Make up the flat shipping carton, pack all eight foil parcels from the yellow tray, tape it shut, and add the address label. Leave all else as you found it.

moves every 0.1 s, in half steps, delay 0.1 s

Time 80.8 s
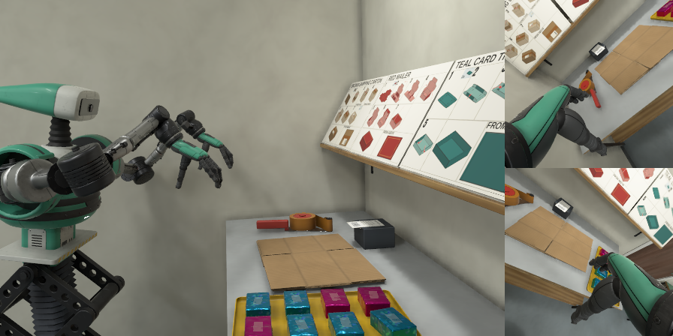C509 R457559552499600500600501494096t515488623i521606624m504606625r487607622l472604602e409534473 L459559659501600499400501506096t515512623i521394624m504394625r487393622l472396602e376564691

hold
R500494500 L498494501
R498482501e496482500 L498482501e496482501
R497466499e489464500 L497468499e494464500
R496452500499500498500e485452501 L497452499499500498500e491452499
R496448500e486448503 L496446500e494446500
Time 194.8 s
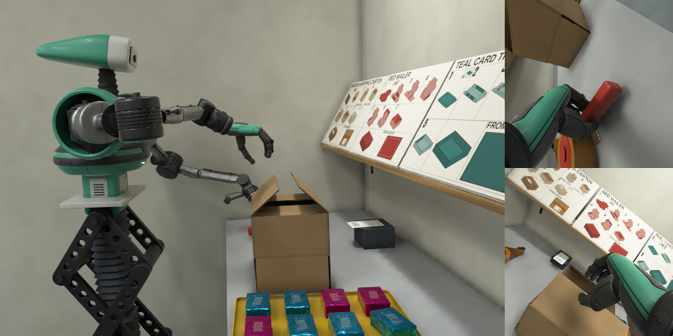C509 R503544572532593515592465518034t515522625i521571625m504571625r488572621l472574609e439509477 L509625653540590516464499593016t516471624i520440626m504440625r488440622l473444609e406561691

L472498438499454498500
L478496440499454498500
L482496447499454498500
L484496452499452498500
L486496458501452497500
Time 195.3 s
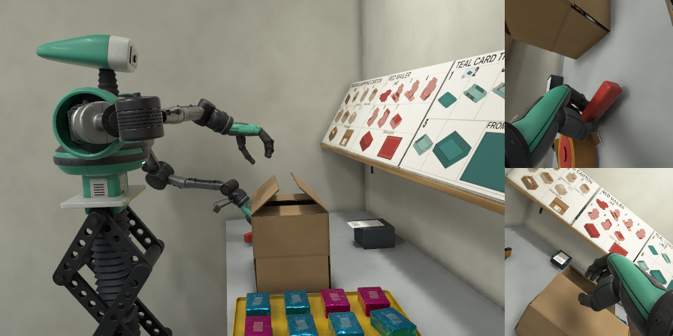C509 R503544572532594515592466518034t515522625i521571625m504571625r488572621l472574609e439509477 L503625639530590531429500570016t516471624i520440626m505439625r488440622l473444609e397573679

L490496467502460499500
L493496477502470499500
L496496489502482499500t502469487
hold
hold
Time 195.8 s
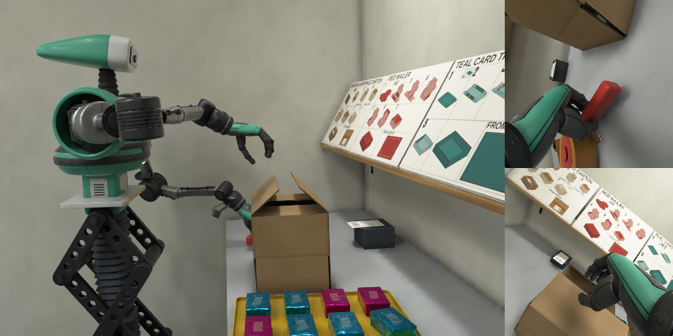C509 R503544572532593515592465518034t515522625i521571625m504571625r488572621l472574609e439509477 L501625634523590537414500551016t516470624i520439626m505439625r488440622l473444609e394579667

hold
L499500498t500484495i500510497m500504498r500502499
Lt500501500i500501500m500501500r500500501
Li500499500m500499500r500499500l500499500
L500496500t500501500i500498500m500498500r500498500l500498500
Lt500501500i500498500m500497500r500497499l500497500
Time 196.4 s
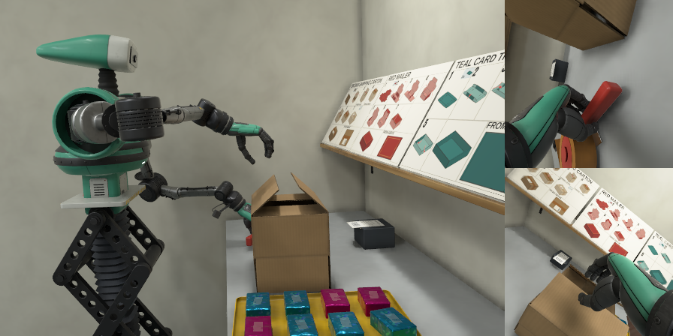C509 R503544572532593515592465518034t515522625i521571625m504571625r488572621l472574609e439509477 L501625634523590538414500551020t516473625i520438626m504438626r487439622l473443609e394579667

Lt500502500i500497500m500497500r500497500l500496500
Lt500506500i500492500m500492500r500491500l499488500
L500494500t499510499i500487499m500488499r500491500l500484500
L500486500t499511500i500486500m500487500r500486500l500486501
L500478500i500491500m500491500l501488500
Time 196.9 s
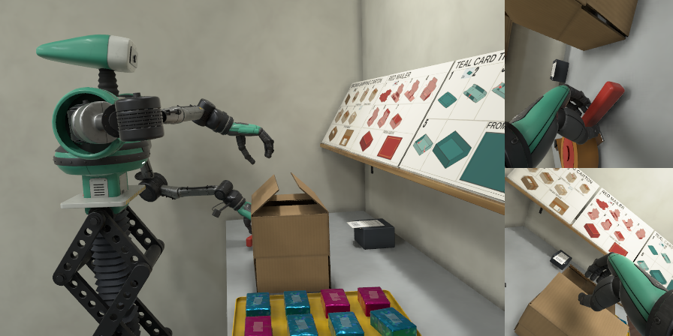C509 R503544572532593515592465518034t515522625i521571625m504571625r488572621l472574609e439509477 L501623634523590538414500551043t515483624i520425626m504425625r487427622l472426610e394579667

L500464500t500503500r500493500l500492499
L500450500
L500448500
L500454500
L500472500
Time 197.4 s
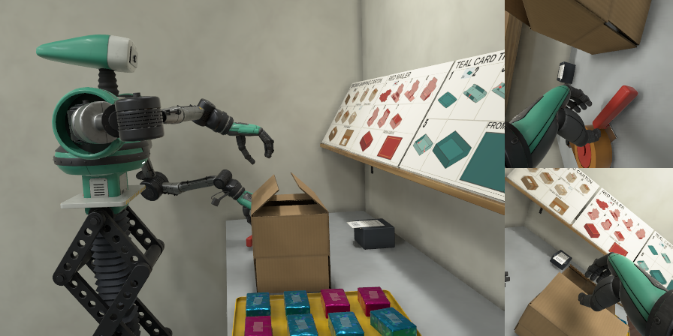C509 R503544572532593515592465518034t515522625i521571625m504571625r488572621l472574609e439509477 L501612634523590538414500552050t515486624i521421626m504421625r487420622l472418609e396578669

hold
hold
L500500500
R498500507t500498500i500503500m500503500r500503500l500503500 L498496505498500501500
R492508537504506500500t500492500i500509500m500508500r500508500l500508500 L489482523493494498500
R487520573510514503500t500490500i500510500m500510500r500510500l500510500 L481466546486488497500
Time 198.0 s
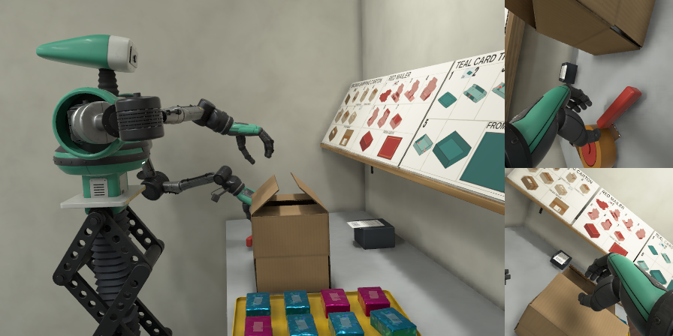C509 R503544573532593515592465517037t515521625i521573625m504573625r488573621l472575609e442509479 L500610635522590537414501551050t515486624i521421626m504421625r487420622l472418609e395578670

R482534601515518505500e572522589 L476456562482484496500
R478546613518520508500e570526606 L473450570480480497500
R479560608523520511500 L472446573480480497500
R481572599528520513500 L470444573480480497500
R489584592530522512500 L468444574479478495500
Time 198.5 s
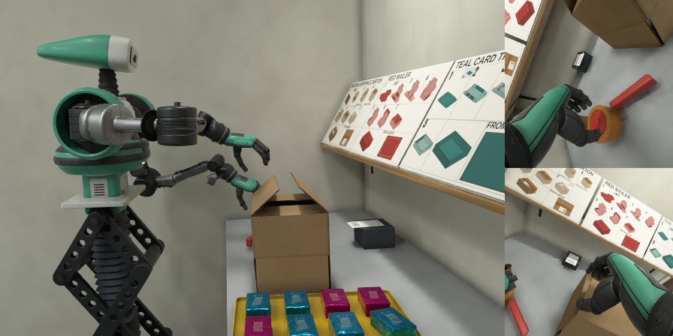C509 R498556601528592526596472495055t515512625i521581625m504582625r488582621l472584609e458520505 L493597652521595523407512535050t515486624i521421626m504421625r487420622l472418609e383573679

R497590589530522512500e511568588 L468444574479478495500
R504596584528522511500e502564585 L469444576480480497500e460490508
R510600577525524510500e492568582 L469444576478480498500
R514606572524524508500e482570577 L469446576478478498500
R516608565524522508500e473566572 L470444573480478497500
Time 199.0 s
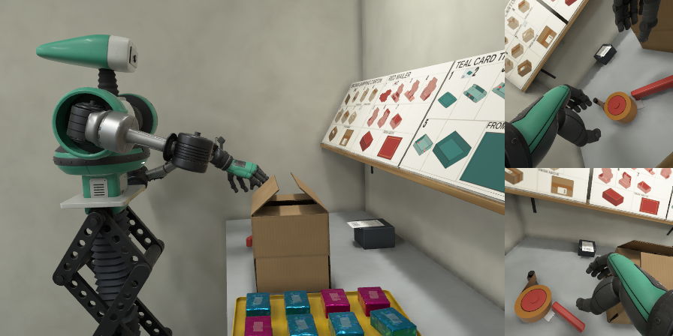C509 R498582625526586543594487469055t515512625i521581625m504582625r488582621l472584609e458539528 L485581672522597507403521513050t515486624i521421626m504421625r487420622l472418609e372570681

R517612558524520508500e468562568 L470448569482480496500
R516612549522518507500e464556565 L473452564482482496500
R512598532514512503500e463550550 L476460556484484497500
R505576513507506502500e464546529 L483468545487488499500
R503544501e474530512 L490480525493494498500
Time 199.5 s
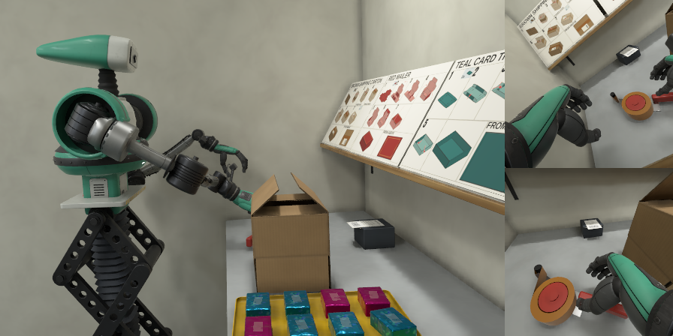C509 R502610639529579554588499453055t515512625i521581625m504582625r488582621l472584609e449553544 L477569689525597494403525492050t515486624i521421626m504421625r487420622l472418609e370570681

hold
hold
hold
hold
hold
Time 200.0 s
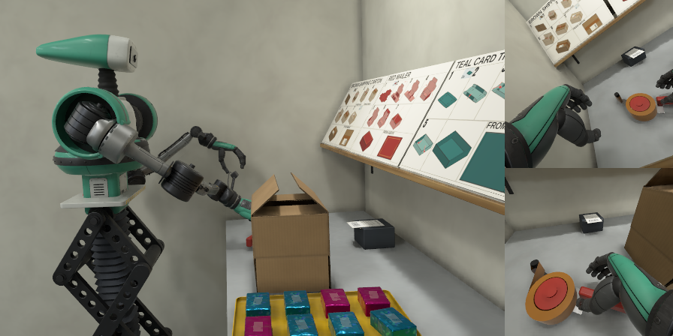C509 R502613639529579554588500453055t515512625i521581625m504582625r488582621l472584609e447555544 L477567691526596493404525490050t515486624i521421626m504421625r487420622l472418609e370570681

Lt505498501i501496500m500499500
Lt528484499i502479497m499487502r500495500
Lt549461487i504458489m499462499r499479500l497492498
Lt548441469i504451479m500442487r497459493l493480493
Lt520433456i504463479m501445477r496446478l490468483
Lt492446462m501466479r497464482l492473483
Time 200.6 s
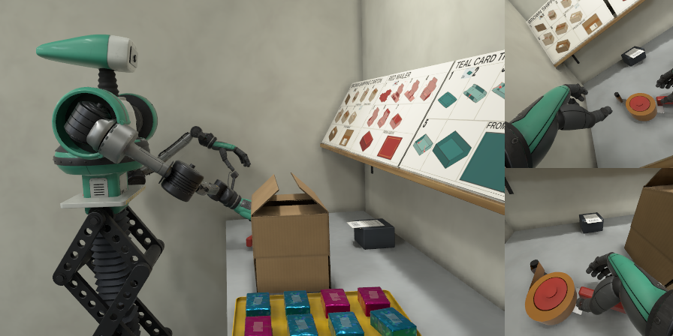C509 R502613639529579554588500453055t515512625i521581625m504582625r488582621l472584609e447555544 L477567691526596493404525490052t571439605i525373611m504371620r485388619l468403605e370570681

Lt484470478i501491491m500487489l495481485
Lt488489493i501494493m500495495r499492492l497491492
Lt494497499r499493493l498495495
R500508500t500507500i500495500m500495500r500495500l500495500 Lt498499500m500498498
R497524499e482522504 Lt498499500
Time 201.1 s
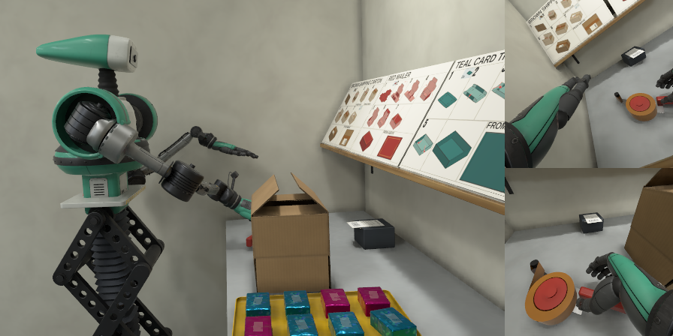C509 R502613639529579554588500453054t515512625i521581625m504582625r488582621l472584609e447555544 L477567691526596493404525490030t557397575i527357597m504347603r482356598l460377586e370570681

R496536500t500507500i500495500m500495500r500495500l500496500e475530507
R496542500t500505500i500495500m500495500r500495500l500496500e474526512 Lt499499499
R497540499t500505500i500495500m500495500r500495500l500495500e474524512
R497536499t500504500i500495500m500495500r500495500e476520511
R497526499t500505500i500495500m500495500r500495500l500496500
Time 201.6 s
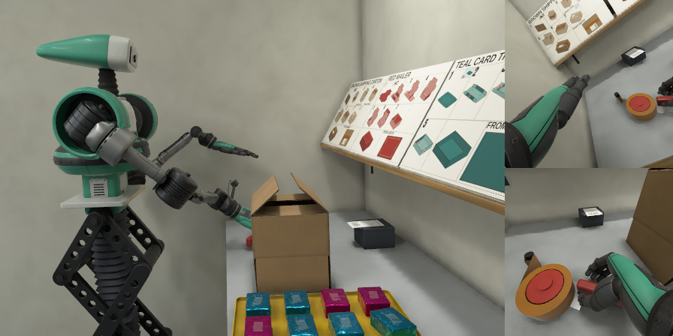C509 R501622639529579554588500453037t515521625i521573625m504574625r488574621l473576609e442561546 L477567691526596493404525490029t556396574i527357597m504347602r482355597l460377585e370570681

Rt500505500i500495500m500495500r500495500l500495500
Rt500506500i500495500m500495500r500496500l500495500
Rt500506500i500495500m500495500r500496500l500495500
Rt500506500i500495500m500495500r500496500l500495500
Rt500506500i500495500m500494500r500496500l500495500
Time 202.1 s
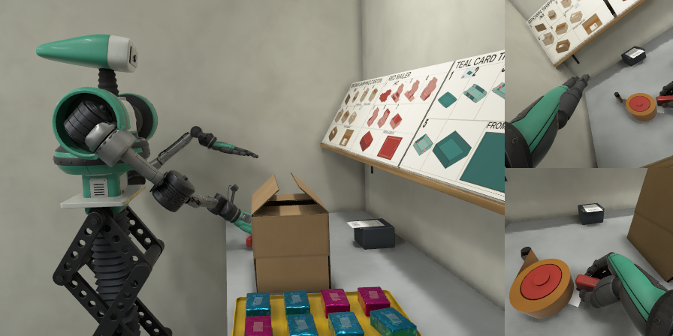C509 R501626638529579554588500453022t515529625i521565625m504566626r488567621l473569609e440562547 L477567691526596493404525490029t556396574i527357597m504347602r482355597l460377585e370570681

Rt500503499i500499500m500499500r500494500l500494500
Rt501514495i500494498m500497498r500494500l500494500
Rt502525490i500488496m500494497l500496500
Rt503532486i500484494m500491496r500496499
Rr500495498l501498499
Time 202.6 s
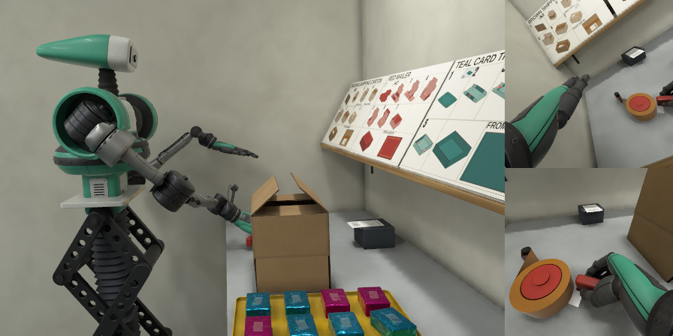C509 R501626638529579554588500453016t515532624i521563625m504563625r487562622l472562610e440562547 L477567691526596493404525490029t556396574i527357597m504347602r482355597l460377585e370570681

Rt503531487i499484494l501497499
R499488498
R499468498l500499500
R500446500500502500500
R500434500
R501424502e522482483
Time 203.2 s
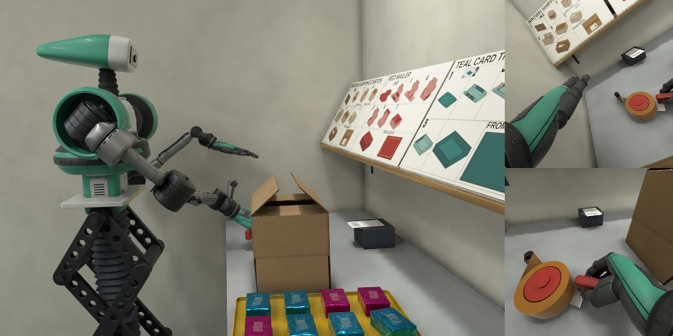C509 R501618638529579553588500452016t514532624i521563625m503563625r487559621l472560609e442561544 L477567691526596493404525490029t556396574i527357597m504347602r482355597l460377585e370570681

R500424500m501491497r501499500l500499500e524480485
R500434500
R500446500
R500464500
R500482500
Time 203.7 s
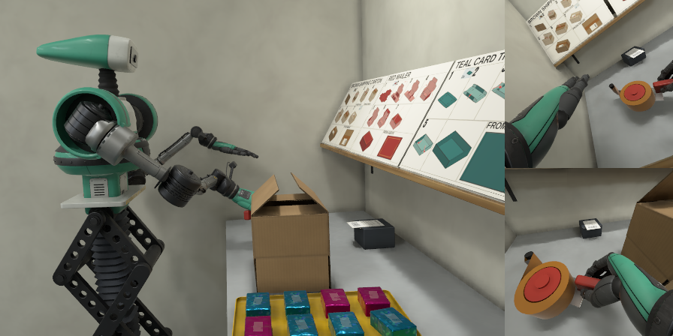C509 R501602638529579553588500452016t514532624i521563625m504563625r488559621l472559609e446557541 L477567691526596493404525490029t556396574i527357597m504347602r482355597l460377585e370570681

hold
hold
R500454500t505532486r500498499
R500410500e521474492
R498380501504500499500e528464494
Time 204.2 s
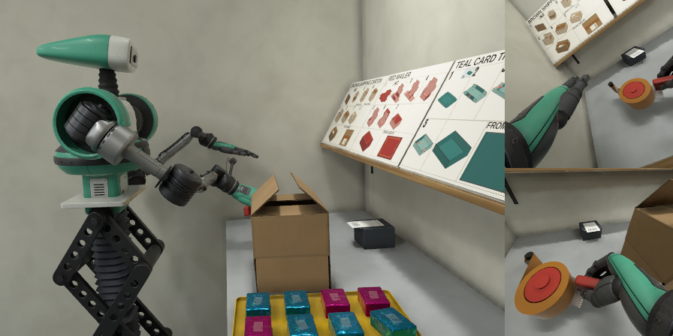C509 R501595638529579553588500452016t514532624i521563625m504563625r488559621l472559609e448554540 L477567691526596493404525490029t556396574i527357597m504347602r482355597l460377585e370570681

R498370501e528460500
R500362500e528458507
R500362500e526454512
R498362501e530440512
R499362498502498499500e529432510
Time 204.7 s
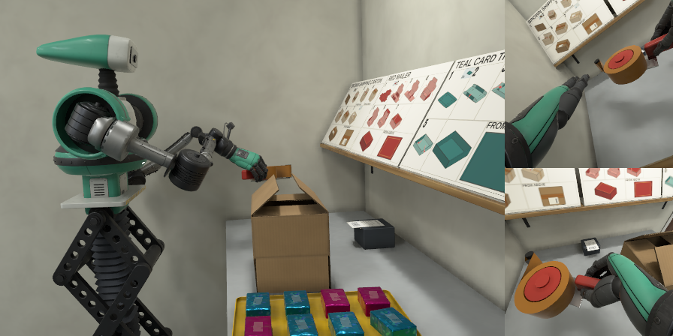C509 R501564638530579553588500452016t515532624i521563625m504563625r488559621l472559609e454545541 L477567691526596493404525490029t556396574i527357597m504347602r482355597l460377585e370570681

R500368478502492499500e524444491
R502378454501484497500e520458463
R505404417500474496500e515478415
R510428390502464493500e503496377 L501498491
R511444374503460490500e486508360 L519496465496506501500
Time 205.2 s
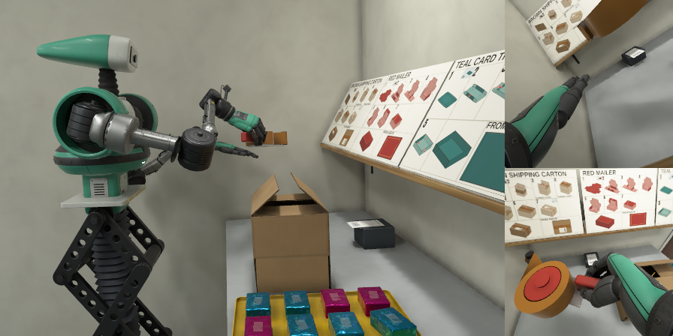C509 R501532629524579556593498463016t515532624i521563625m504563625r488559621l472559609e460532534 L477567691526596493404525490029t556396574i527357597m504347602r482355597l460377585e370570681

R509450371502458489500e470510357 L538494435493514503500
R509456371502458489500t506531486e455508363 L551492413491518504500
R507458371503462486500e442508372 L555492401491520504500
R505462370503466484500e432502380 L552494393496518500500
R500466370502468482500 L548496388503514497500
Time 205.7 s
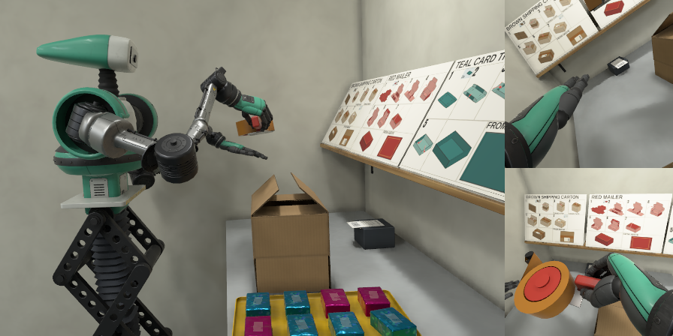C509 R503518595510577563599488499016t515532624i521563625m504563625r488559621l472559609e451534498 L487566673522596484402522501029t556396574i527357597m504347602r482355597l460377585e381569685

R498472368501472480500 L543496381510510492500
R495476367500478477500 L538496379515508490500
R493484366499482475500 L534496379517506489500
R490490369497486474500 L532496379515504488500e567518449
R491496379493490475500 L529494389508504488500
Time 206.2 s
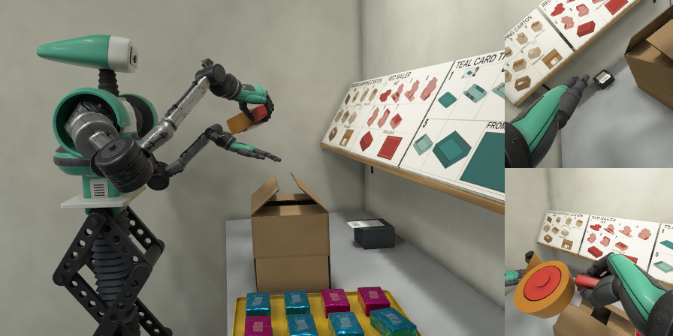C509 R502512556513576563591465524016t515532624i521563625m504563625r488559621l472559609e420530467 L499566638526596493405527514029t556396574i527357597m504347602r482355597l460377585e403572679

R492498392490492474500 L525492401503502490500
R498500396485492471500e427494476 L524492405499502492500
R505498387479490467500e460538500 L527492396496502491500
R515500375473488463500e481558513 L529494384496500489500
R524502369467486457500e497544514 L527498379496500489500
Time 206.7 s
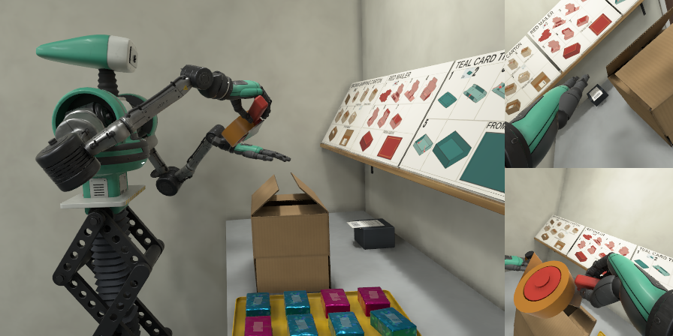C509 R502511525531579553574445539016t516532624i521563625m504563625r488559621l472559609e404533463 L507564609534594494407534515029t556396574i527357597m504347602r482355597l460377585e416575661

R533504377460484457500e512522510 L523502378498500490500e550490445
R537504388457482459500e524502506 L519506380499498492500e568468470
R541508399455478459500 L516514400499498492500e568460487
R543522405455476459500 L512532434500498494500e544470498
R540546412461476459500 L508544463e515490501
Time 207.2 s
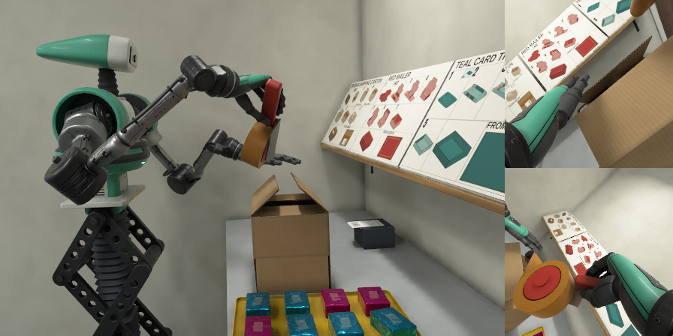C509 R511513495554578531544442568016t516532624i521563625m504563625r488559621l472559609e408535465 L512565580541591494410541514029t556396574i527357597m504347602r482355597l460377585e429569652

R532576426470476460500 L503546486497500499500e493504503
R523606447480476465500 L497548497e483510506
R511624468493478471500t503531487i499483494m500492498 L494550502
R505620492500484478500 L493556503
R502598512503490486500 L489558504
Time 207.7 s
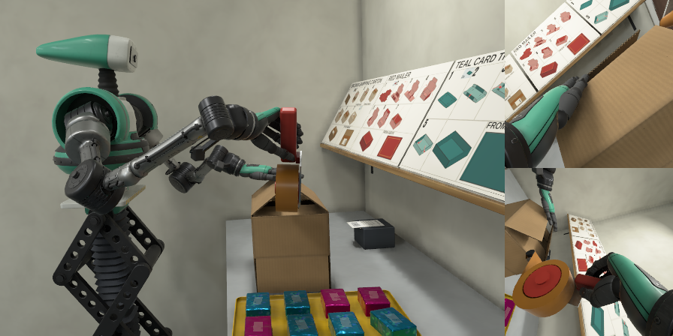C509 R519535478573562529508451587016t517532624i521563625m504563625r488559621l472559609e414545471 L513577575542590494411543513029t555395574i527357596m504347602r482355597l460376584e429569653

R501564519502496493500 L486554503t501501502e470520500
R498528511 L484550504l501502501
Rt502530487i500482493m501491496 L484544502t501502502i499501501
L486538503t500501502i499501502
L490530502t502502502r500501501l500501501
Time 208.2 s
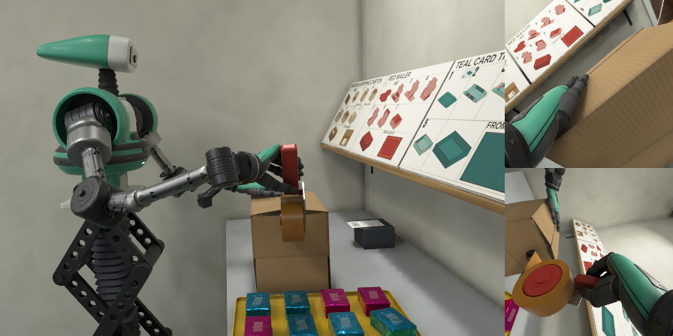C509 R520550480576556532500449586016t517533624i520564625m504563626r488559621l472559609e413553476 L510589575543590493411544513029t554395573i527356595m504346601r482354596l460377584e423573653

R501498502 L493520503l500502502
Lt502502502i500502503m500502503r500502502l500502503
Lt503502502m501503503r501502503
Rt501530487r500498499 Li500503503r501503503l500501502
R498502507500498500500 L498518505i500504505
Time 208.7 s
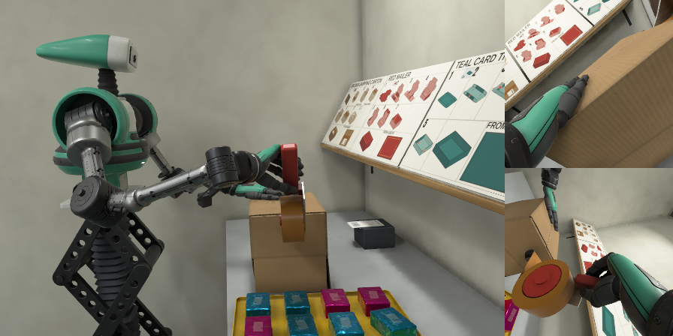C509 R520550481576556532501450586016t517532624i521563625m505563625r488559621l472559609e413553476 L509591575544590493411544513031t555396574i527355596m504345600r482354596l460378585e421574654

R497512520498492501500 L497524510t503502501i500504504m500503503
R498512535501490502500 L497528510i500503503r500503503
R500494547 L499530503t502502502i499506506m500503504r500503504l499501501
R501480553504500500500e488510502 L500530494i499502502m500503504r500502503
R501474553 L498530488i499506505r500503504
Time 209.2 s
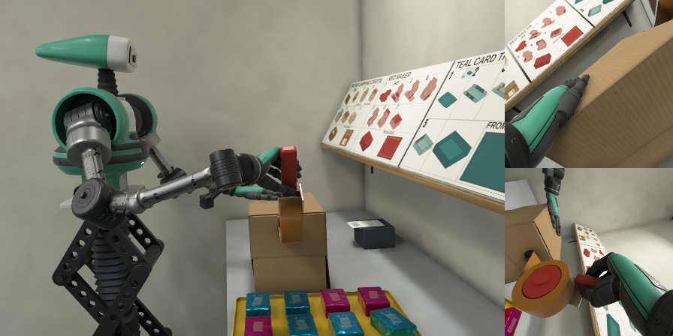C509 R519551489574557536497450586016t516532624i521563625m505563625r487560621l472560609e413555478 L509591575545589492412546512030t555396575i527356597m504346601r483355597l460378585e421574654

R502480540i499485495m500492497l501498499 L499530485t503502501i500502501
R503490520i499490496m500494498 Li501502500
Rt509535486i500493497r500499500 Lm501504504l501500501
Li502504502m502504504
Rt511536486m500495499l500498500 Lt506503500i502502500
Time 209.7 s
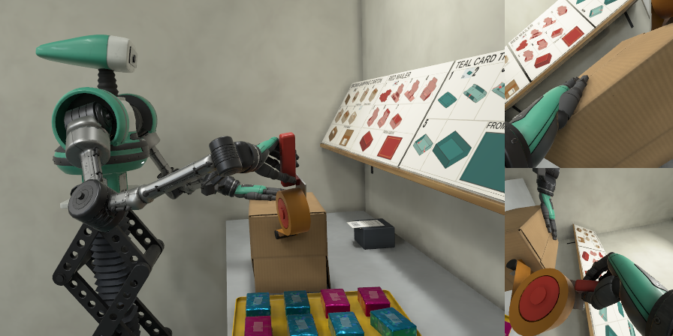C509 R519547496574557535497451587017t510527625i521557624m505561625r487560621l473562609e412555478 L509591574545589491412546511029t553396575i526357596m503346601r481354597l459376584e421575652

R503502501507510506500t511536486r501498499 Li502499498r503504504
R502504506510534515500t511536486 Li501502502m503504505r503504505l501501501
R501504508513540519500t512536486m499495498l499496499 Lt505502500
R500498506512524508500i499494498l499496499 Lt506502500i500501503r503505505l501501501
R501490504507506502500t513537485 L496530491m503505505r503505505l502501501
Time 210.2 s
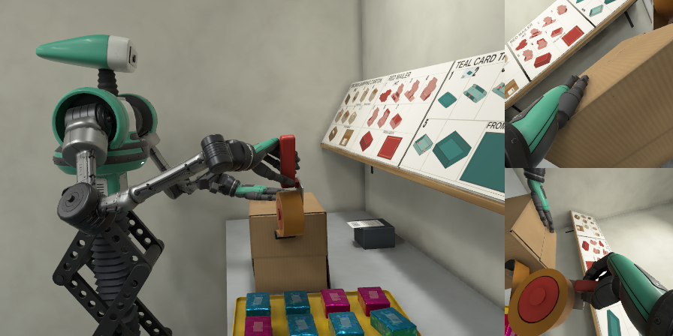C509 R519548496575563521520449584017t510527625i521556623m504561625r488559621l473563609e404557476 L509591574545589491412546510029t554396574i527357595m503346601r481354597l460377585e421575652

R504480505504500500500t514538485l498497500 Ll502500500
R504470509503500501500 Li500500501m503505506r504505505
R503464514503500501500t515538485 Lt504502501i499501502m504505506
R503460518500500500500i500495498l498496499 Li499502503r504505506
R503458525496500500500 Lt504502501l502500499
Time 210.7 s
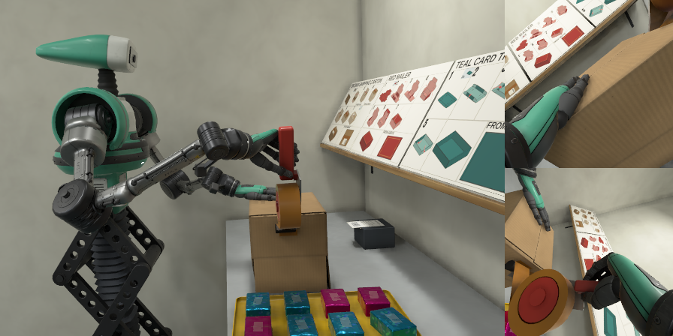C509 R519542498574565517521453586018t511526625i521556623m504561625r488559621l472563609e405553473 L509591574545589492412546510030t557396574i527356596m503346601r482355597l460377585e421575652

R502460533491500499500t516538484e506470481 Ll502500499
R502460546485500499500e509464479 Lt502502501i500502502l501499498
R503464561477498500500t516538484e518456480 Lt503502501l501499497
R503468578468498501500i499496499l497497500 Lt502501501i501502502l501498496
R502474585464500501500t516539484 Ll501498495
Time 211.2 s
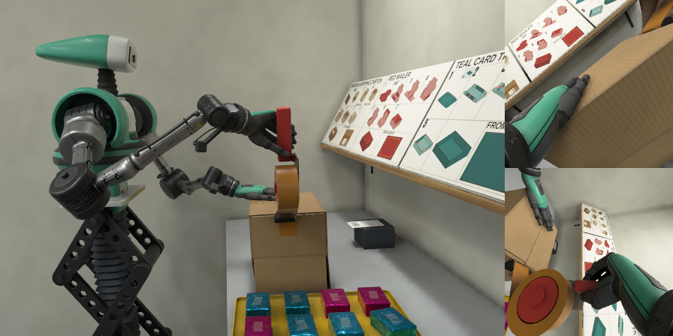C509 R519532509574567501521476595018t512526625i521556623m504561625r488559621l473562609e410539467 L509591573545589492412546510030t557397574i526356596m504346601r482355597l460377585e421574652

R501482587463500499500r499499500l497496500
R503492588461500500500t516539483 Lt503502501r504506506l499499497
R506504590460500500500t516538484l498498500 Lt502501501i502503503m504506506l499501502
R506510592461498500500 Ll499500501
R504518590461498500500 Lr504506507l500502503
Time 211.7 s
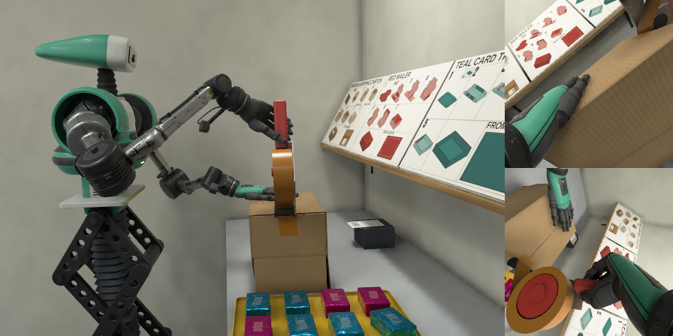C509 R519529528574562473522516596018t514527625i520557624m504562625r487559621l471561610e424534471 L509591573545589492412546510030t557397574i526356596m504346601r482355597l460375581e421574652

R503526588460500500500 Lt502502501l500502503
R504534586460500500500 Lt501501501m503506506
R505542581460498500500
R504552573460500502500l499498499 Li501503504
R506560566460500500500i500493497 L499530496m502506507r503506507
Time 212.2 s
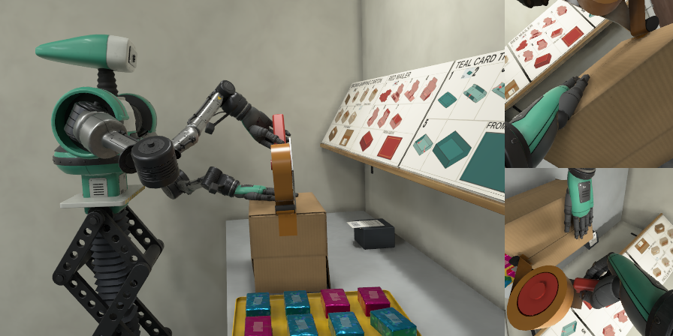C509 R519535550575543449521557580018t515528625i520559624m504562625r487559621l471561610e446534489 L509591573545589492412546511030t557396574i527356596m505346601r483355597l460377585e421574652

R505566560458500501500
R505552547468500501500l499497500 Lt500501501i501503503r502505506
R503516525496500501500 Lr502506506
R502492506513500500500
R505492496 Lr502505505l499501501
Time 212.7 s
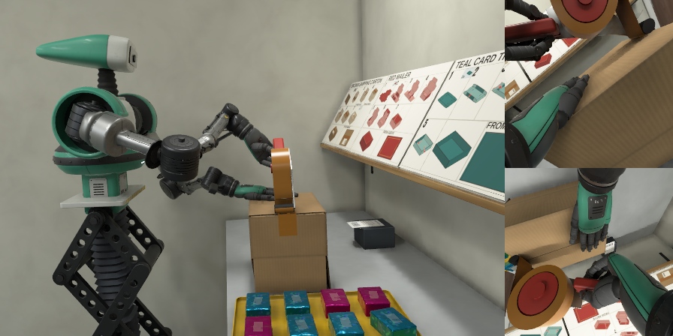C509 R519545564575525438520580557018t515529625i521559624m504563625r487559621l471561610e455534506 L509591573546589492412546511030t555396574i527356597m505346602r483355597l460377585e421575652

Lt501501501m501507506r502506506
Lt501500501
hold
R507504502508498504500t513536484r501499500l500497499 Lt501501500m502508508l500501501
R510502509508494510500 Lt501501500r503506506
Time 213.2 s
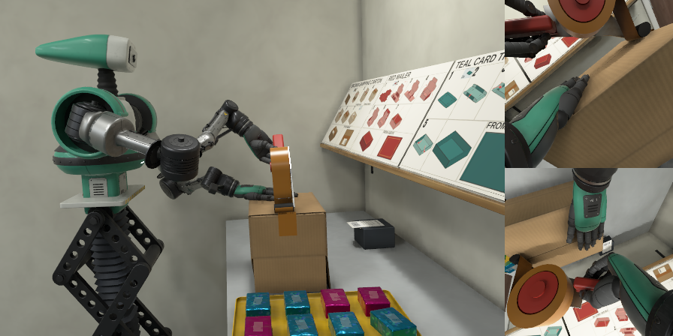C509 R519544564575526439521578559018t516529625i521559624m504563625r487559621l471561610e455534505 L509591573546589492412546511029t556396575i526357597m504347601r482355597l459377585e421574652

R512498521509492512500
R511494530511496507500 Lt501501501
R508492533515500501500 Lm501508508
R504490535519500499500t512535484r500498499l501497499 Ll501501501
R504488533520500501500 Lm501508509r503506506
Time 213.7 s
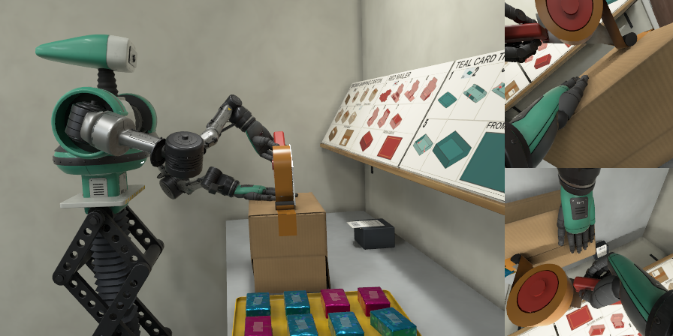C509 R520542571575533443514577563017t516529625i521560624m504563625r488559621l472561609e457533511 L509591573546589492412546511029t554396575i527357597m505347602r482355597l460377585e421574652

R505486530520500501500 Lt501500500l501500501
R505486530522500500500 L494522502m501507508
R507488529523500500500 L485504510505504509500t502501500m501506507r503507507
R505488530522500500500 L467488519506510511500t503501500l500500499
R502488533520500501500 L439474525506518515500t502501500l499499498
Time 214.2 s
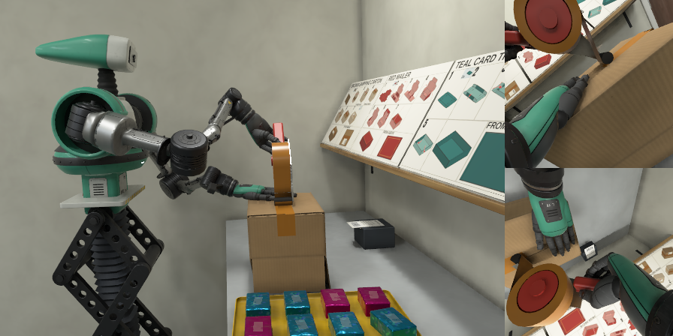C509 R520538580575540448514567573017t516529625i521560624m504563625r488558621l472560609e459532516 L507591574545589492412546512029t555396574i528357597m505347603r484357599l461377586e420575653

R500490539520498501500 L415472525505522519500t500499500i499499499m500505505r500505504l499499498e483494558
R500492539519500499500t511535485m500493498l501498500 L403482519505522519500i499498498m500504504r499500500e482492554
R500496540515500501500 L413498513504522518500i499498498m499496496r498494495l500498498
R503498542513500501500 L446514510502518510500t499500500m499495494r498493494
R502502546511500500500e507484523 L476524509501512504500t499499500m499495494r498495495
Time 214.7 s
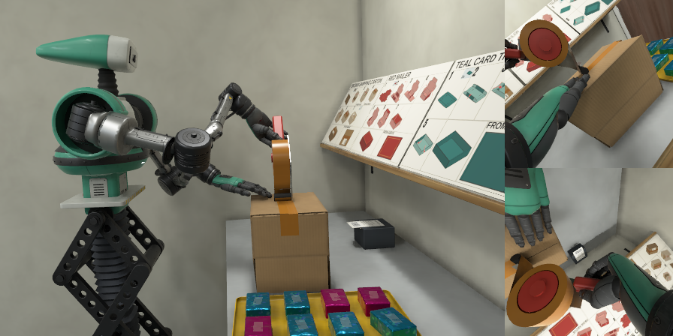C509 R520534591575546453513559580017t516529625i521560624m504563626r488558621l472561609e460531525 L484586579531595489411533532028t556396574i527357597m505349606r484358601l460378587e414573669

R504504550e508476521 L491528505501506504500m500497496l499498498
R502506551 L497526503m500501500
R502506551 L498520501t501500500m501503503
R503506548 Lt500500501m501503504r500504504l500501501
R503506544 Li501504505m502503503r500504505l501500500
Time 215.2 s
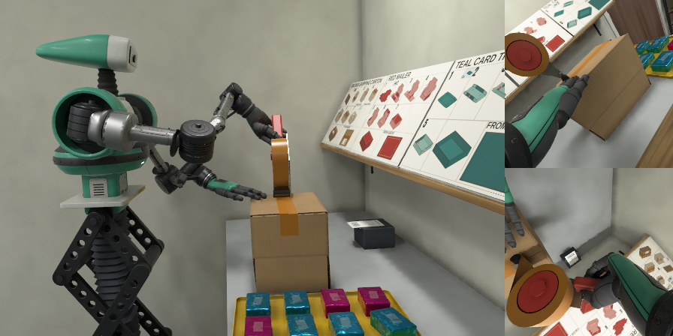C509 R520534603575547454514558580017t516529625i521560624m503563626r488558621l472561609e462526533 L483590580531594487413534536033t556396574i526353593m503343596r482352594l460376585e412573671

R504506535 Lt501501500i501505506m502503504l500501501
R503506526t510535485i499492498m501492497l502497499 Lt500500499m502504505l500500499
R503504518 Lt500499500i501506507m502505506r500505506l500501500
Li501507507r500506507l500500499
Li501507508m502505506l500499498
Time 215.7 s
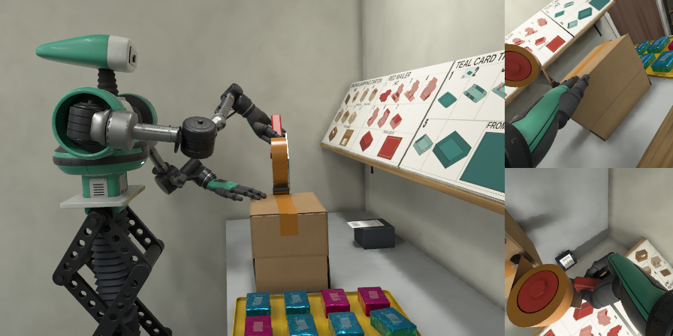C509 R520534612575547454514558580017t516529625i521560625m504563626r488558621l472561609e462524541 L483589580532594487413535535032t556396574i527354594m504344598r482353595l460378586e411573671

Lm501505507r500506507l500499498
Lm501506507l500499497
R506506498 L500518500i501507508m501507508r500506507l499499497
R505506496 Lm502508509l499498495 B500500501
R506506493506502500500 L499518496504502509500l499497494 B500500503
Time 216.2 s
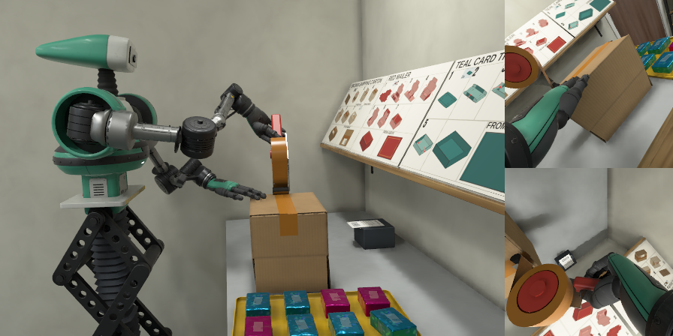C509 R520534612576547454513558581017t516529625i521560625m504563626r488558621l472561609e462524541 L483589580533594487413535535031t556396574i527356596m504345600r482354597l460378587e411573671

R507506489 L500518494i500507507m501508509r500505505 B500500504
R508506486505502502500 L499520492504504509500i500507507m501508509r500506506l500499498 B500501506
R508506482505504502500 L498520490m501508509r500505505 B500501507
R510506481506504500500 L500520487504504511500r500505505 B500501509
R509506478506504500500 L499520485504504511500 B500501510
